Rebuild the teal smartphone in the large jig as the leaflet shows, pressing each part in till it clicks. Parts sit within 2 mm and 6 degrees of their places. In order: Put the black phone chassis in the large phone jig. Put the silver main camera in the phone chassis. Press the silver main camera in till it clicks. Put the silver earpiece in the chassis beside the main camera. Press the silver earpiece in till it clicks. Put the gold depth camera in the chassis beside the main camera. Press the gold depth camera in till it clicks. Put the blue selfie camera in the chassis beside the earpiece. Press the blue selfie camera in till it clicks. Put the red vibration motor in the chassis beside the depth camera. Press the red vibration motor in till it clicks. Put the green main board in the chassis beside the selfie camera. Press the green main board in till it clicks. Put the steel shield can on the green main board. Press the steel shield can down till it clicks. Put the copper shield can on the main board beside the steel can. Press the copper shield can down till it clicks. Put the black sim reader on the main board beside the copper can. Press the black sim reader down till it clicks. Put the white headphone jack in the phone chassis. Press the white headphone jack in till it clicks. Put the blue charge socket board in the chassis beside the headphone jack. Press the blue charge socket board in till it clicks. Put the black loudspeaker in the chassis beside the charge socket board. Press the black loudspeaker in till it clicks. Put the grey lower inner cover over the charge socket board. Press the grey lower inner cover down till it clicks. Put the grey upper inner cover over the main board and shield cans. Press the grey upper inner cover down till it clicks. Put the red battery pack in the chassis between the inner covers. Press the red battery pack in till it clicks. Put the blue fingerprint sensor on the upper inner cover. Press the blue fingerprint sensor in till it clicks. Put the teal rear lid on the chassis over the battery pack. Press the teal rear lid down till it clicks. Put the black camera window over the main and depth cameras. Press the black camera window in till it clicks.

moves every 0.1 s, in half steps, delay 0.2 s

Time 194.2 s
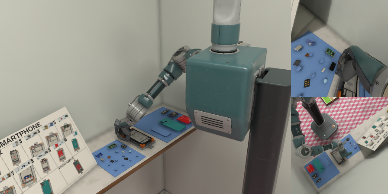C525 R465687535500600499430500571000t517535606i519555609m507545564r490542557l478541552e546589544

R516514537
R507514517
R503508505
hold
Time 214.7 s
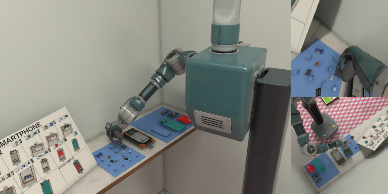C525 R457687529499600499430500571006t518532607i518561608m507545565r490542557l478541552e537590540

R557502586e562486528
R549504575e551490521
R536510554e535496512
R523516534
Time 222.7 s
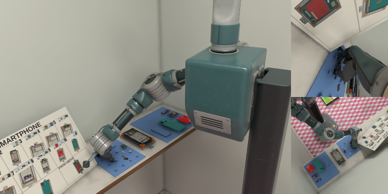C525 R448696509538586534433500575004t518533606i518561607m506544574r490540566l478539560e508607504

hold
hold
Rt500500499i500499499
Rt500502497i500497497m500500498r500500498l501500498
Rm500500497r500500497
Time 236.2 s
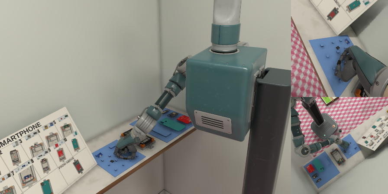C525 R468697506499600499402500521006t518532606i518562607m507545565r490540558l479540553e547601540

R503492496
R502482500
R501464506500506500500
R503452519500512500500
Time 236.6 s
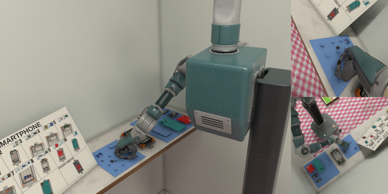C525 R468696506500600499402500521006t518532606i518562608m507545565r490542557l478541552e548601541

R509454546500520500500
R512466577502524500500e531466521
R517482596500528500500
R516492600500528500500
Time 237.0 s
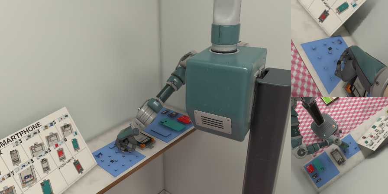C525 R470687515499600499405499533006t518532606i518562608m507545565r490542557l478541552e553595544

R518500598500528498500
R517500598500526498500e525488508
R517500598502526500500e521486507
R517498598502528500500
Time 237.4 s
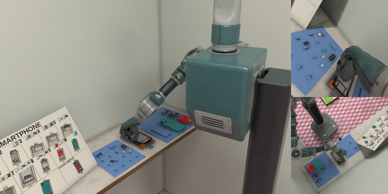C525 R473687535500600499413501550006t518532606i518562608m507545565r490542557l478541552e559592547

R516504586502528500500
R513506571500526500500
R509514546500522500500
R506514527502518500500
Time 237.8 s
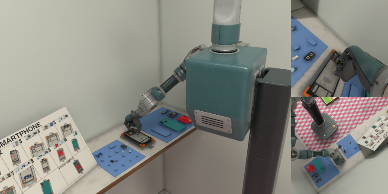C525 R476688553499600499424500565006t518532606i518562608m507545565r490542557l478541552e562591548

R503512509502512500500
hold
hold
hold
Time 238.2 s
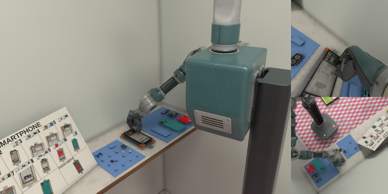C525 R477690557499600499431500572006t518532606i518562608m507545565r490542557l478541552e561593547

hold
hold
hold
R501498496
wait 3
R502500498500496500500
R502502498500494500500
R502502498500494500500i501495498
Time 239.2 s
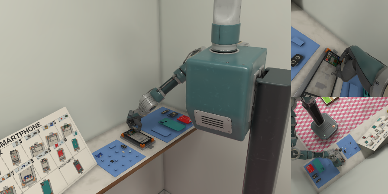C525 R477690557499600500430500571006t518532606i518562608m507545565r490542557l478541552e562593547

R501502496
hold
R501500496
hold
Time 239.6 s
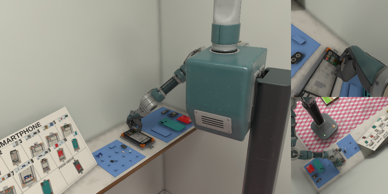C525 R477691557499600499428500569006t518532606i518562608m507545565r490542557l478541552e562593547

hold
Rt500501500i501498499
Rt500499500i500499500
Ri500501500
Rt500498500i499502500
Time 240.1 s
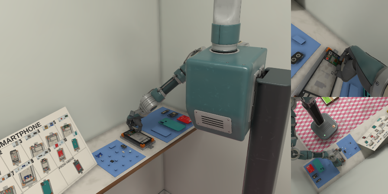C525 R477691557499600499428500569007t518532606i518562608m507545565r490542557l478541552e562593547

hold
Ri500502500m500499504r500500502l501498502
Ri500501500m500499506r500500504l501498503
Rm500500506r500499503l500499505
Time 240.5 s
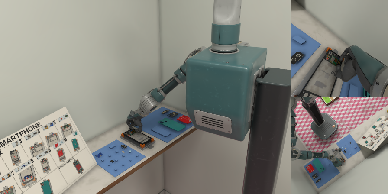C525 R477691557499600499428500569009t518530606i518564608m507545566r490542558l478541552e562593547

R500494498m500500505r500499502l500499504
R500488498r500500502l500500503
R500486498m500499502r500500502
Rr500500502l500500502
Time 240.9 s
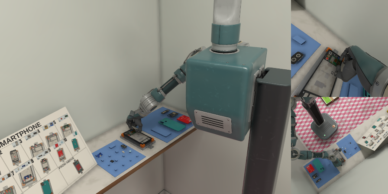C525 R477690557499600499428500569009t518530606i518564608m507544573r490541562l478539557e562593547

Rr500500502
hold
Rr500500502
Rr500499501
hold
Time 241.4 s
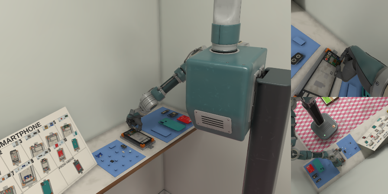C525 R477689557499600499428500569009t518530606i518564608m507543574r490541565l478539559e562593547

R498500498t499497500i499503500r500499501
R489502508500504500500e482498497
R479504517i500502500e470500495
R477504517500504500500
R487506508
R496506501
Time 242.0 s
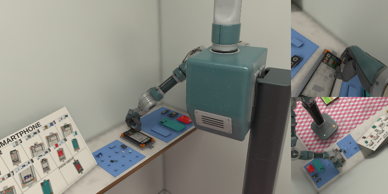C525 R474690559499600499429500571013t517527606i517567608m507543574r490540566l478539559e558593547

R500508498
R503514496
R503520496
R505524497t501500501
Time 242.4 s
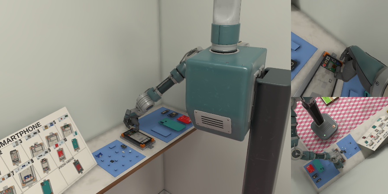C525 R473691560499600499430500571013t517527606i517567608m507543574r490540566l478539559e557594546

R504526499
Rt502498503
hold
Rt502497505
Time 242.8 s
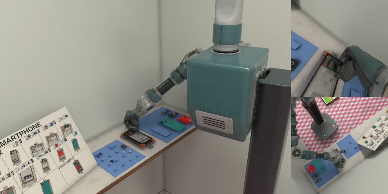C525 R473692560499600499430500571011t516529603i518567607m507543574r490540566l478539559e557594546

Rt502496506i499501501
hold
R502514498t501499503i499500500
R503496496t501502501i501496498r500500499
R500484486t501508499i502490496m500500497r500500497l501501498
R495474467502502500500t502513496i503486494
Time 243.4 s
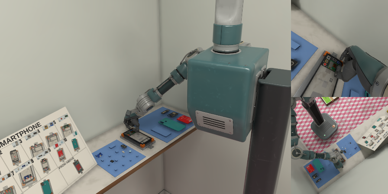C525 R473692560500600499430501571010t517529605i517566607m507543574r490540566l478539559e557594546

R490474440502504500500t501513495i502488495m500500497r500500497l501501497e490490500
R486482415502506500500t499494503i498507504m499500502r500500502l500500502
R480492399500504500500t499490505r500500502l500499503
R479498395500504500500m500500502
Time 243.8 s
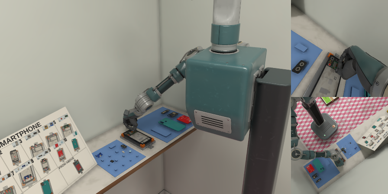C525 R471688550499600500431500573000t518539602i519555603m507543571r490540563l479540557e556593546

R478500397500504500500m500500502r500500501e460520481
R480502397500506500500e453522476
R481506406e454524474
R485518419500504500500e458528473
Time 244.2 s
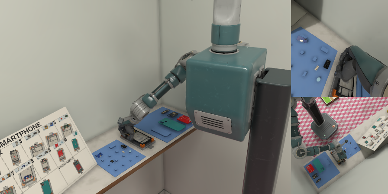C525 R466687530499600499434500575008t517530606i518564608m506543574r490540566l479539560e548597542

R489526443500504500500
R493528468500504500500
R498522486
R501510494500502500500
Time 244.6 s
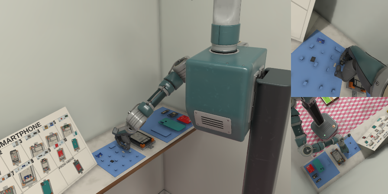C525 R464692518499600499436500577008t517530607i518564608m506543574r491540566l479539560e542603538

R501502496
hold
hold
hold
R500508498
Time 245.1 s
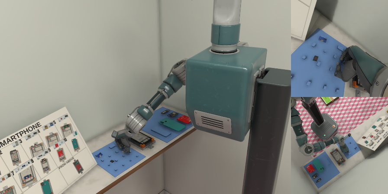C525 R464693518499600499437500578008t517530607i518564608m506543574r491540566l479539560e541604537

R500514498
R500516498
R500510498
hold
hold
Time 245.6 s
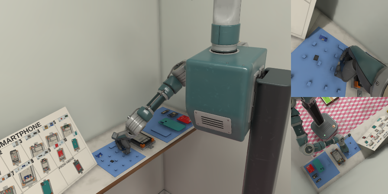C525 R464696518499600499437500577008t517530607i518564608m506543574r491540566l479539560e541605536

R500500498
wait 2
Rt500505500i501495500
hold
Ri501495500
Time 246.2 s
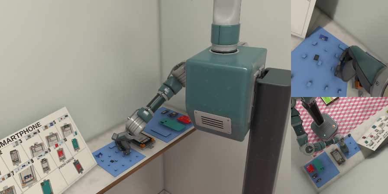C525 R464697518499600499437500577007t517531607i518564608m506543574r491540566l479539560e541606536

Ri500495500
Rt500498499i500498499
Rt500500498i500496498m500500498r500500498l500500498
Rt501502498m500500497r500500497
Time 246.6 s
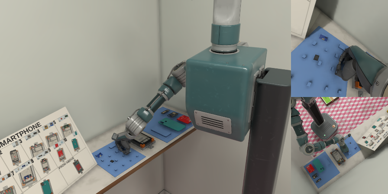C525 R464696518499600499437500577003t517533607i518559609m506543574r491540566l479539560e541605536

Rt501504498i501496498m500500497l501500497
Rm500500497r500500497
Rt500504498m500500497r500500497l501501497
Rm500500497
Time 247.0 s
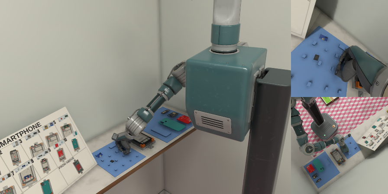C525 R464697518499600499437500577003t518533606i518559608m506543571r491540562l479539557e541606536

R500498498m500500497r499500497l500500498
R500492498m500500497r499501498l500500498
R502482498
R512462504500498500500m500501498r500501499l500501498
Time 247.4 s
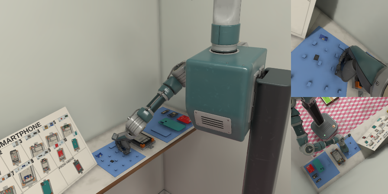C525 R464696518499600499437500577003t518533606i519559608m506543567r490540559l479540554e541605536

R527448510500496500500e530464529
R558454528500494500500e558458540
R587474540500492500500r500501499e584464542
R594494544500492500500e592476535
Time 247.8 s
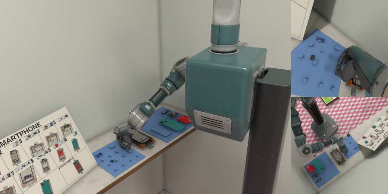C525 R469688521499600499435500576003t518533606i519559608m506544565r490541558l479541552e547599541

R581504537500492500500e579482525
R555512523500494500500
R532516513500494498500
R513512504
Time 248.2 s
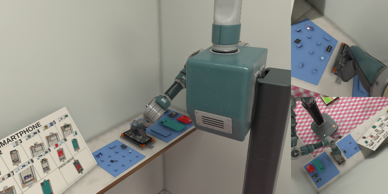C525 R485688529499600499431500573003t518533606i519559608m506544565r490542557l479541552e563596547

hold
hold
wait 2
R501502496500502500500
R501504496500504500500
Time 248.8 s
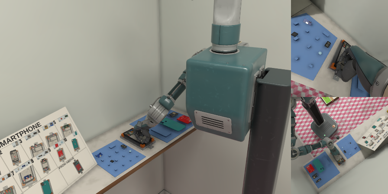C525 R487690530500600499430500571003t518533606i519559608m506544565r490542557l479541552e565596547

R501504496
R501502496
hold
R500500498
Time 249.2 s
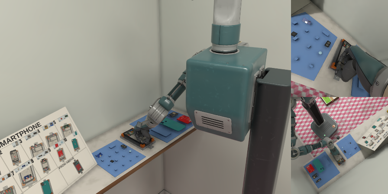C525 R487691529500600499431500573003t518533606i519559608m506544565r490542557l479541552e564596546

hold
hold
hold
hold
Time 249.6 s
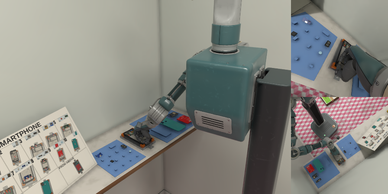C525 R487691529500600499431500573003t518533606i519559608m506544565r490542557l479541552e564597546

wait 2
Rt500502499i500498499
Rt499500500i500499500
Rt500499500i500501500
Rt500498500i500502500
Rt500498500
Rt500499500i499503500m500499504r500499503l500499502
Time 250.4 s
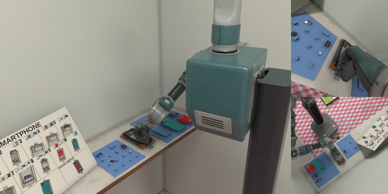C525 R487691529500600499431500573005t517532606i518560608m506544565r490542557l479541552e564597546

Rm500500506r500497503l501498503
R499498496m500500506r500499506l500499505
R499494496m500500502
R501488496m500500502l500500502
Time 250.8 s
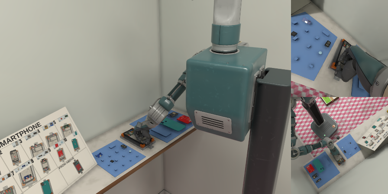C525 R487691529500600499431500573007t517531606i518563608m506544570r490540561l479539555e564597546

R500488498m500500502r500500502l500500502
Rr500500502
R500498498m500500502l500500502
hold
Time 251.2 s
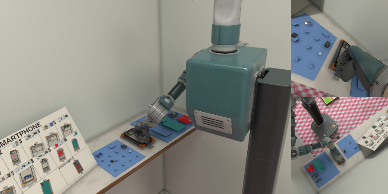C525 R487689529500600499431500573007t517531606i518563608m506543573r490540565l478539559e565596547

hold
R514502490
R525504484502498502500
R525506484
R514506490500498500500
R505506495
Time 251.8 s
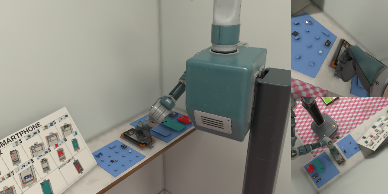C525 R490690528499600500431499572007t517531606i518563608m506543574r490540566l478539560e567597547

R503508496
R503516496
R503526496e493510495
R505530495i500500501e491512494
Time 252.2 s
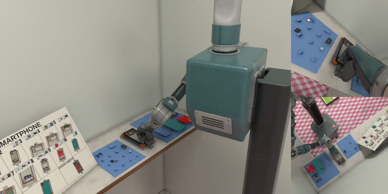C525 R491691527499600499430500572007t517531606i518562607m506543574r490540566l478539560e567597546

R507530493i499501503e493512495
R508528491i499502505
R509526491499498496500i498503507
R510526489i498504508
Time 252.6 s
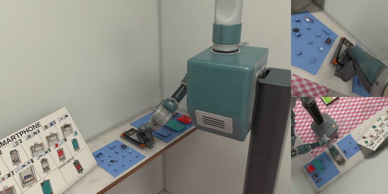C525 R490692528497600501431498572005t517531606i519560603m506543574r490540566l478539560e567598546

R510526489i498506509
Ri498507510
R510530489i498508510
R510536489i497508510
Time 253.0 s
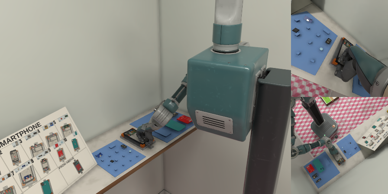C525 R490692528496600501430497572005t517531606i519559603m506543574r490540566l478539560e567598546

R509538491i497509510
hold
hold
R512512490t500497500i497514510
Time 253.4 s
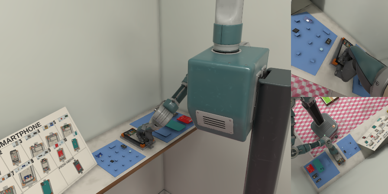C525 R490692528496600501430496572005t517531606i519559604m506543574r490540566l478539560e567598546

R508490489t499492500i496522509
R488480488t499488501i496528506
R460478487499500496500t499490501i496526502e462488500
R429484474t500495500i499512498e433496491
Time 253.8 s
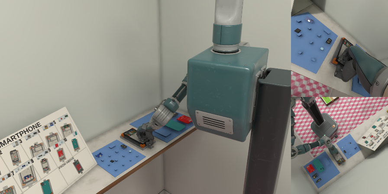C525 R491690527498600500430498571016t517526606i517570611m506543574r490540566l478539560e567597547

R410490467498498498500i502493496e418504483
R403496462498498498500i502487496e413510474
R400498466498498498500e412512467
R402498466i500495499e415510464
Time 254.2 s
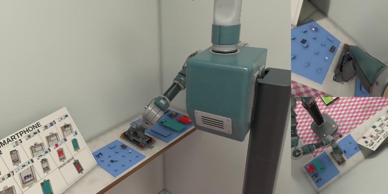C525 R476688522500600499429501571030t517519607i515583609m506543574r490540566l478539560e552598543

R402498466498500498500i500498500
R402498466
R402500466498498500500
R414506470498498500500e431510448
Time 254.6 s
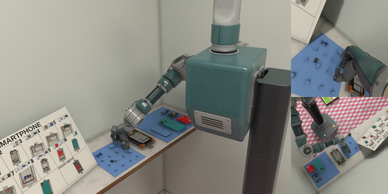C525 R457688516502600497429503571026t517519607i516576608m506543574r490540566l478539560e535600535

R431514475
R456520483500500500500
R480522489500498500500
R494514497
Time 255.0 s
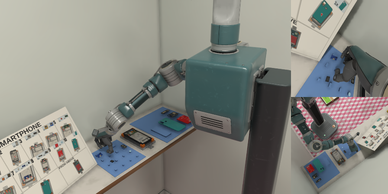C525 R440690511503600496429505570026t517519607i516575608m506543574r490540566l478539560e524602526

R498504498
hold
hold
hold
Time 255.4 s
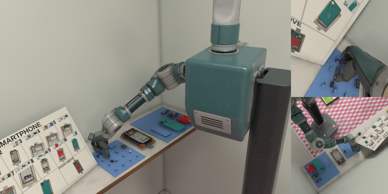C525 R439692510503600496428505569026t517519607i516575608m506543574r490540566l478539560e523604525

R500502498
R500506498
R500510498
R502510498
R502510498
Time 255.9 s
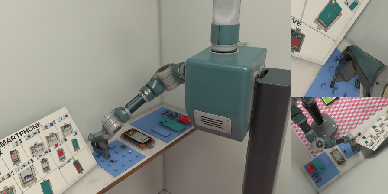C525 R438693511503600496428505569026t517519607i516575608m506543574r490540566l478539560e523604524

R500508498
R501504496
R503502494
hold
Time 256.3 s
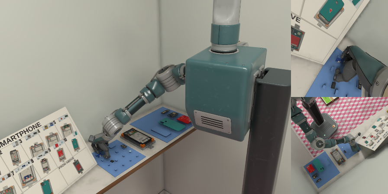C525 R438695511503600496428505569025t517519607i516575607m506543574r490540566l478539560e523605523

R503502494
R505502493
R508502491
R508502491
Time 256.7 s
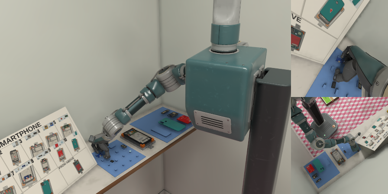C525 R439695510502600496428504569026t517519607i516576607m506543574r490540566l478539560e523605524

R508502491
hold
R505500495i500499501
R502498498
